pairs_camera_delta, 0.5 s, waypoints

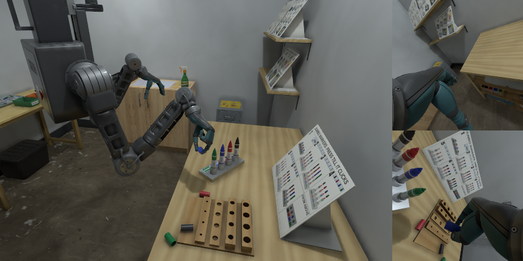R 21 73 887, -20 97 -13, 95 16 -28, 8, tips 15 30 124, 15 61 125, 7 45 62, -11 43 56. L -238 -203 1295, -2 89 45, -76 28 -59, 96, tips 15 12 123, 21 -106 124, 4 -106 125, -13 -107 122. Camera 669, 2 -90 -44

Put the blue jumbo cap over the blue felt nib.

R: position x=+49 y=-51 z=+48 rotation rx=-24.7 ry=-28.4 rz=-12.3 grip=-8 thumb thumb_x=+2 thumb_y=+15 thumb_z=-4 index index_x=+2 index_y=-14 index_z=-5 middle middle_x=+0 middle_y=+0 middle_z=+0 ring ring_x=+0 ring_y=+0 ring_z=+0 | L: position x=+0 y=+1 z=-1 rotation rx=-0.1 ry=+0.0 rz=+0.0
